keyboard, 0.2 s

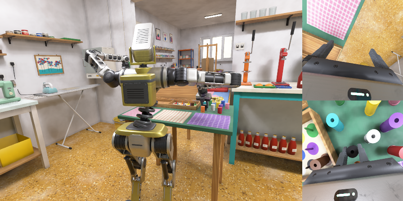R 429 366 1229, 26 91 33, 78 0 -62, 30. L -222 156 1369, 0 100 0, -97 0 25, 110. Base. Camera 399, -1 23 97, 100 5 0

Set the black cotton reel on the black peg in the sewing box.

R> r8 x5
